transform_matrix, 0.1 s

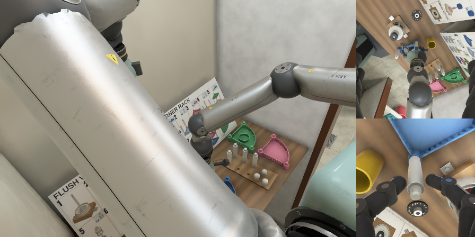R 525 3 104, -2 1 -100, -92 39 2, 23, tips 0 -21 143, 23 78 145, 0 20 146, -23 78 145. L 599 174 535, -1 0 -100, 88 -47 -1, 126, tips 0 76 145, 23 -74 147, 0 -74 147, -23 -74 147. Base. Camera 80 309 916, 68 -36 -64, -55 -83 -12
right matrix: -0.386 -0.922 -0.017 0.525 -0.923 0.386 0.013 0.003 -0.005 0.021 -1.000 0.104; gripper: 0.023; thumb: 0.000 -0.021 0.143; index: 0.023 0.078 0.145; middle: 0.000 0.020 0.146; ring: -0.023 0.078 0.145
left matrix: 0.469 0.883 -0.009 0.599 0.883 -0.469 0.000 0.174 -0.005 -0.008 -1.000 0.535; gripper: 0.126; thumb: 0.000 0.076 0.145; index: 0.023 -0.074 0.147; middle: 0.000 -0.074 0.147; ring: -0.023 -0.074 0.147
base: 0.000 0.000 0.000

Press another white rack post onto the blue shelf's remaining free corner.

right matrix: -0.386 -0.922 -0.017 0.526 -0.922 0.386 0.013 0.003 -0.006 0.021 -1.000 0.112; gripper: 0.031; thumb: 0.000 -0.026 0.144; index: 0.023 0.095 0.136; middle: 0.000 0.025 0.146; ring: -0.023 0.095 0.136
left matrix: 0.469 0.883 -0.009 0.599 0.883 -0.469 0.000 0.174 -0.004 -0.008 -1.000 0.535
